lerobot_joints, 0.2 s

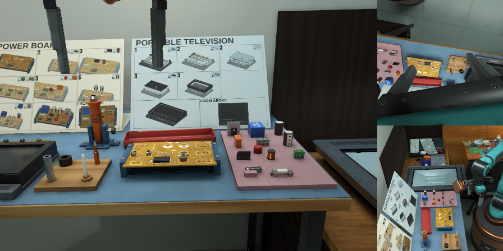R joints -43 -10 100 -2 85 27, 445 343 246, 9 3 -100, -28 96 0, 109. Camera 59 294 283, 94 -12 -33, -13 -99 -2
{"j1.pos": -42.8, "j2.pos": -9.7, "j3.pos": 99.6, "j4.pos": -2.3, "j5.pos": 84.9, "j6.pos": 26.6, "grip.pos": 99}

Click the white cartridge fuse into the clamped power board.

{"j1.pos": -37.2, "j2.pos": -13.6, "j3.pos": 105.6, "j4.pos": -1.8, "j5.pos": 78.4, "j6.pos": 9.6, "grip.pos": 63}
